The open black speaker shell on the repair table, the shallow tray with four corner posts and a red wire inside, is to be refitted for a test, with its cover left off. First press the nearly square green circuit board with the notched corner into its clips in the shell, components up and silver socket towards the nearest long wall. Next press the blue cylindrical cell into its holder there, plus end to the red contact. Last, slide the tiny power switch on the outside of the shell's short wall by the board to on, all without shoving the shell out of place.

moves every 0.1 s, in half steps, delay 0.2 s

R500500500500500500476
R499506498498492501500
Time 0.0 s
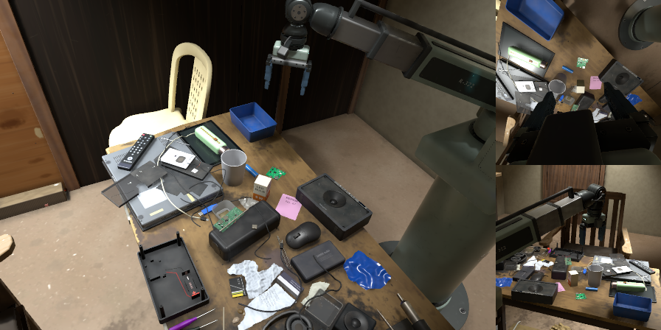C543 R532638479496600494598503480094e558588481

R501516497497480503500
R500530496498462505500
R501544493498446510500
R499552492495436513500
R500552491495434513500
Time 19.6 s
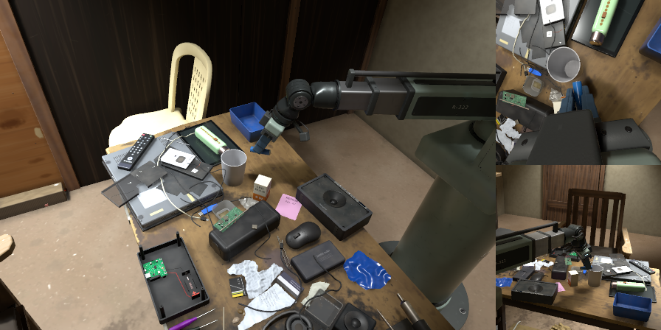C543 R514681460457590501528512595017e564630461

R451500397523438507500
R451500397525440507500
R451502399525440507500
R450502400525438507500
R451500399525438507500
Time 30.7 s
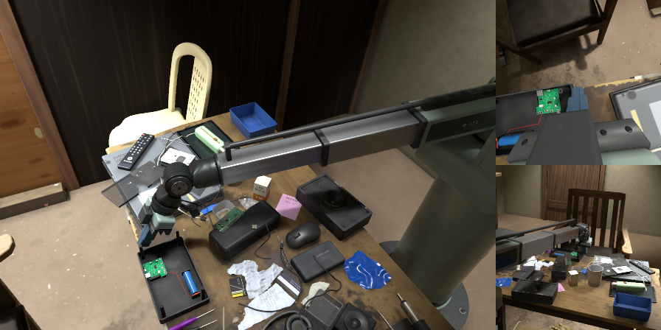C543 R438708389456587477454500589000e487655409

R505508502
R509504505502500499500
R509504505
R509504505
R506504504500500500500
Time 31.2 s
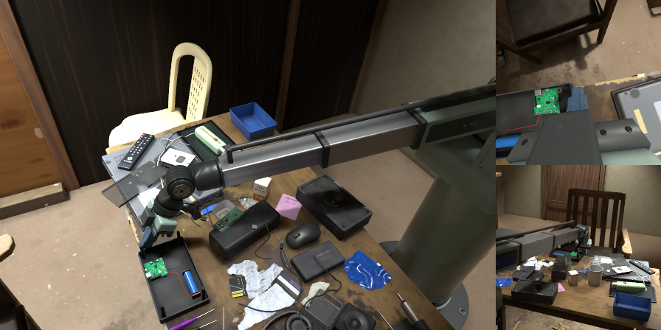C543 R439710389455587477454500589000e488657409

hold
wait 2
R500500500
R499488503
R498458510503502501500
R497426519506502504540
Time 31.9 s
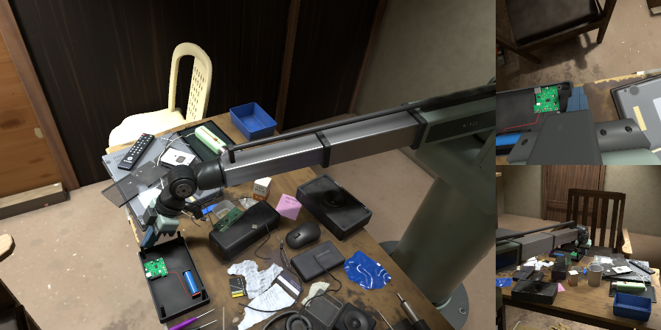C543 R440710390455586477454500589000e490657410

R512408532509502505540
R529410546509502505540
R546420556509504505540
R550436555509504505540
R543452542506502504540
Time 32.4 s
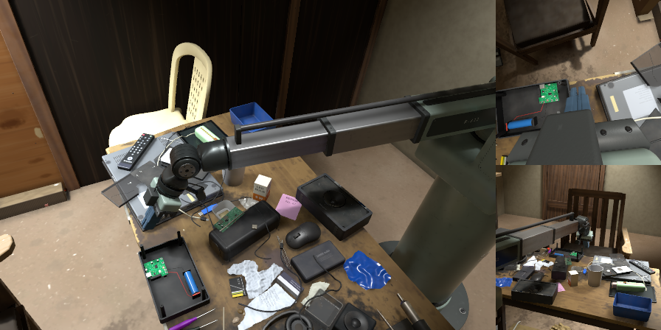C543 R442692396453586482456494589008e494641413

R527470527505500502540
R513486514503500501536
R503496503
hold
hold
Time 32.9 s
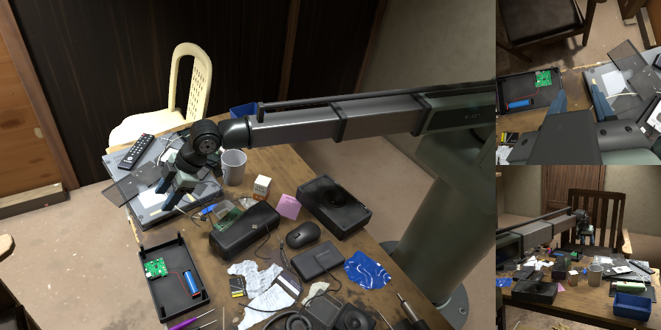C543 R451681406450586487457488590053e504632419

R492508492500500500460
R486516482497500499460
R474530470497498497460
R466538462494498496500
R460544459494498496500
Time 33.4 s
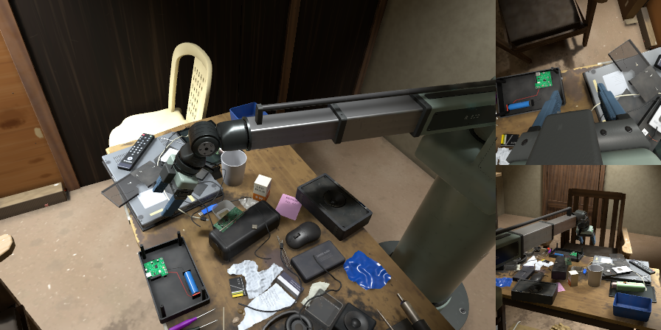C543 R450683404450586487457489590071e503633418

R460546459494498496460
R466546462494498496460
R474548466492498497460
R488544477492500497466
R495542485495500498500
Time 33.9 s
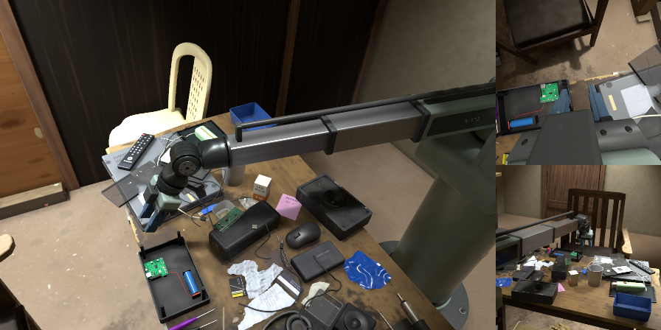C543 R441694394453587482455495589034e491643411

R501528493497498499500
R502520495497498499500
hold
hold
hold
